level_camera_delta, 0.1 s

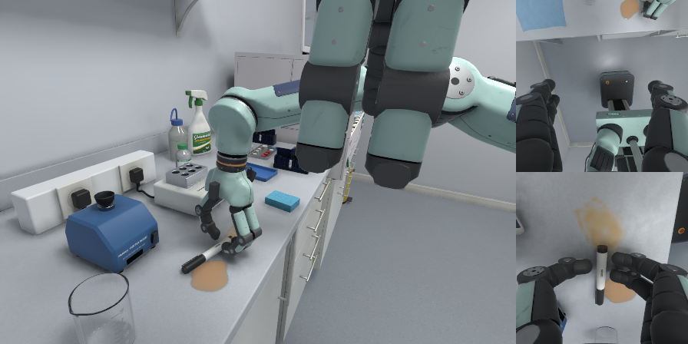R -57 374 496, -8 100 -3, 78 4 -62, 27, tips 0 -26 159, 15 24 160, -15 24 160. L 80 25 193, 0 100 0, 41 0 91, 152, tips 0 92 177, 15 -91 178, -15 -91 178. Camera 1290, 2 38 93, 100 -5 0

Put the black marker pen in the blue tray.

R499505500500500500492t500504500i500495500m500495500 L500500500
